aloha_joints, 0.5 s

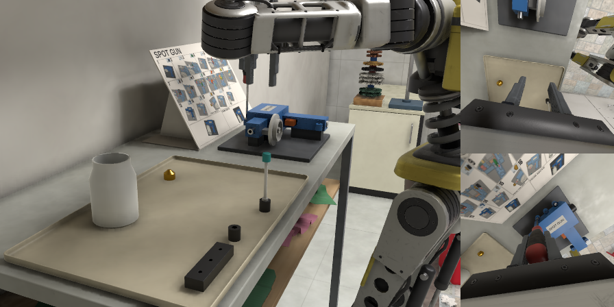R joints 101 -5 -96 49 102 -92 62, 526 47 223, 2 0 -100, -14 -99 0, 29. L joints 83 63 -66 129 99 -106 -8, 329 231 223, 0 0 -100, -97 -26 0, 46. Torso joints 466. Base. Camera -328 1050 391, 64 -70 -31, -74 -68 1
[1.450, 1.091, -1.147, 2.254, 1.727, -1.849, -0.138, 0.42, 1.768, -0.091, -1.672, 0.863, 1.786, -1.598, 1.090, 0.26, 0.466, 0.000, 0.000, 0.000]

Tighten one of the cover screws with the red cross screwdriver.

[1.448, 1.091, -1.148, 2.253, 1.724, -1.848, -0.140, 0.42, 1.778, -0.106, -1.712, 0.846, 1.817, -1.593, 1.937, 0.17, 0.466, 0.000, 0.000, 0.000]
